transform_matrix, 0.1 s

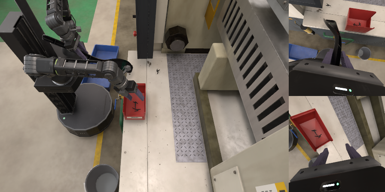R 589 -420 1085, 42 0 -91, 88 -26 41, 68. L 261 -126 1118, 33 3 -94, -8 -100 -6, 32. Camera 627 -937 1937, 1 53 -85, 100 0 1
right matrix: 0.235 0.876 0.421 0.589 0.966 -0.258 -0.002 -0.420 0.107 0.407 -0.907 1.085; gripper: 0.068
left matrix: 0.941 -0.080 0.329 0.261 -0.094 -0.995 0.027 -0.126 0.325 -0.056 -0.944 1.118; gripper: 0.032

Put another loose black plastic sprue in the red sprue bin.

right matrix: 0.235 0.876 0.421 0.589 0.966 -0.258 -0.003 -0.420 0.106 0.408 -0.907 1.085
left matrix: 0.947 0.015 0.321 0.245 -0.004 -0.998 0.060 -0.078 0.321 -0.058 -0.945 1.124; gripper: 0.000
